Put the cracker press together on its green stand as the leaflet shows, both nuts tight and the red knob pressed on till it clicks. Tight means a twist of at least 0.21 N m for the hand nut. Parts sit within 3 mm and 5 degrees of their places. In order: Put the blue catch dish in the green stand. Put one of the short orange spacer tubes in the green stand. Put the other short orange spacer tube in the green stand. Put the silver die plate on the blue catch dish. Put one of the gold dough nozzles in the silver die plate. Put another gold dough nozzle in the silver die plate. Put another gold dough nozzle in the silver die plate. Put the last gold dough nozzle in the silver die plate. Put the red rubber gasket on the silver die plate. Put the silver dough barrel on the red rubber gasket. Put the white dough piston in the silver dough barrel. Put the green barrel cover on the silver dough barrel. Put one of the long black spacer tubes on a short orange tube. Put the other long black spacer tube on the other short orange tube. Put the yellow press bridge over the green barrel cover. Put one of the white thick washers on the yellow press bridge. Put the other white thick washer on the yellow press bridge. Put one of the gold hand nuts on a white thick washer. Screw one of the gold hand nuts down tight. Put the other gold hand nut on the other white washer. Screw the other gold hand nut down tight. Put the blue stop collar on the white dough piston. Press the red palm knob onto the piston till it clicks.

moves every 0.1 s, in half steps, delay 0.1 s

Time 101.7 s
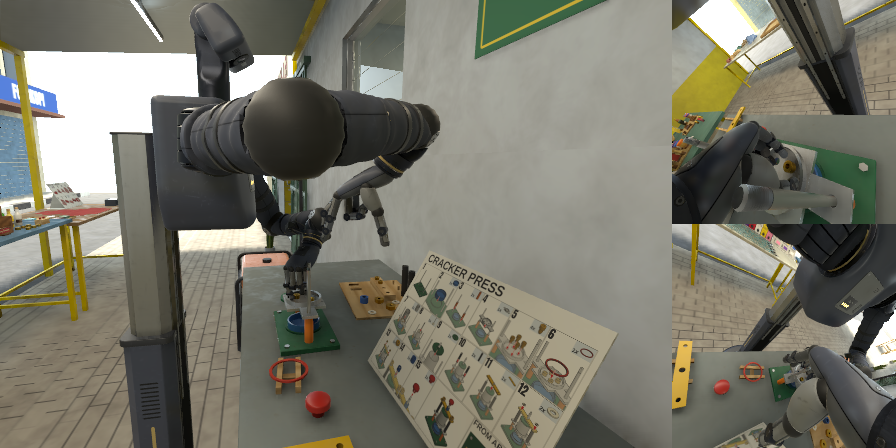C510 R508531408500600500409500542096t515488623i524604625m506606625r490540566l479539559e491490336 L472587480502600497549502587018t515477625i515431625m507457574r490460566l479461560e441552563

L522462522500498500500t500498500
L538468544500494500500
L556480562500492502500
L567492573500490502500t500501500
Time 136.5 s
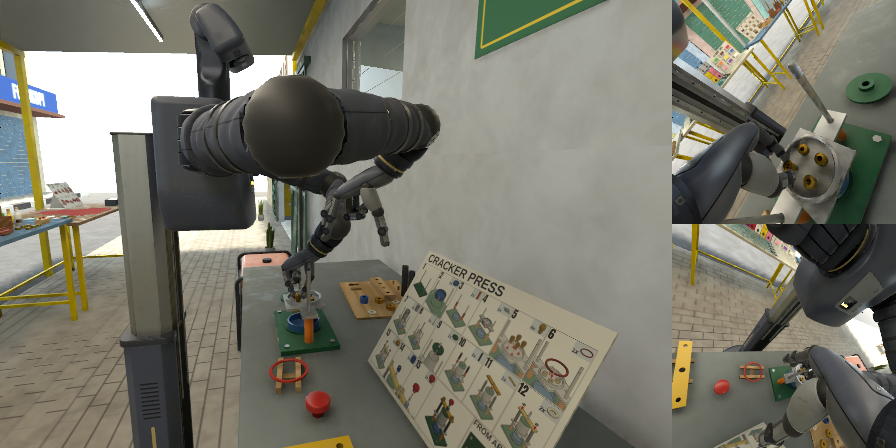C510 R508531408500600500409500542096t515488623i524604625m506606625r490540566l479539559e491489336 L474584472498600498597501475005t515467624i516440625m507455563r490458556l478458551e496516538

L500514500t500491497i501509497
L498510500500500502500t500497499i500503499
Lt500501500i500499500
L500502500t500502500i500498500
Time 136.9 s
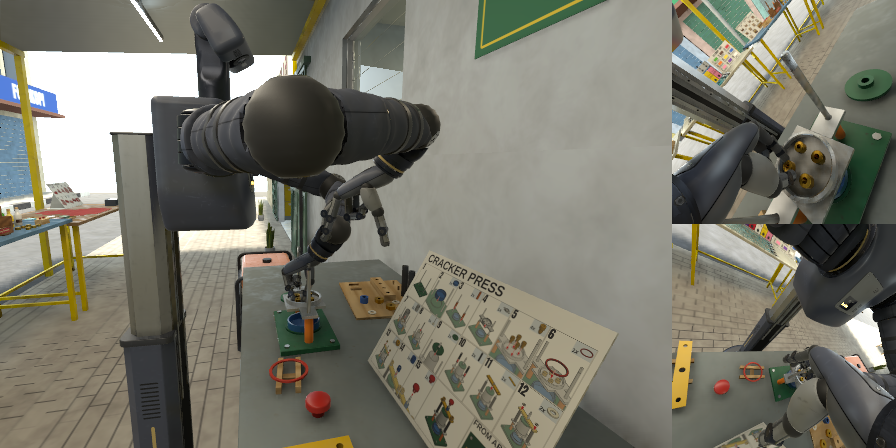C510 R508531408500600500409500542096t515488623i524604625m506606625r490540566l479539559e491489336 L474586472498600498597502475005t515467624i515439625m507455563r490458556l478458551e495518538

Lt500503500i500497500
Lt500504500i500496500
Lt500507500i499494500m500501505r500500503l501502502
Lt500507500m500501504r500501504l500501503
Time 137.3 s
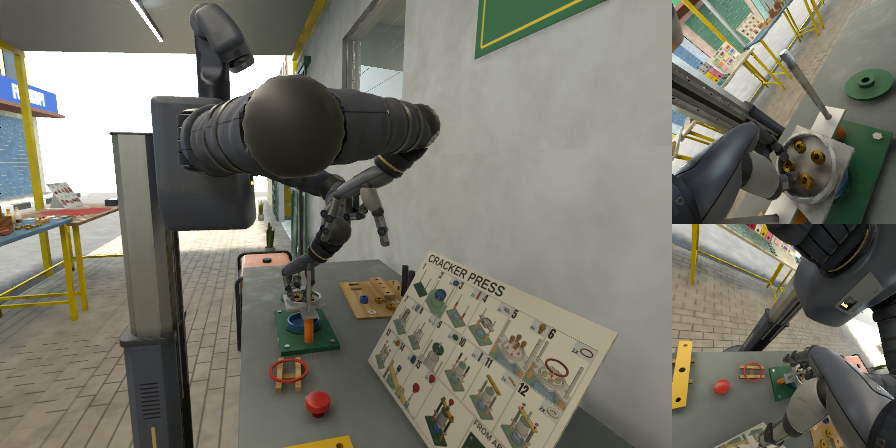C510 R508531408500600500409500542096t515488623i524604625m506606625r490540566l479539559e491489336 L474587472497600498597502475009t515470624i515436626m507455562r490458556l478458551e495518537

Lt501507500i500497500m500501508r500502507l501502506
Lm500500505r500501504
Lr500500504l500500503
Lt500501500i499497500m500500502r500500502l500500502
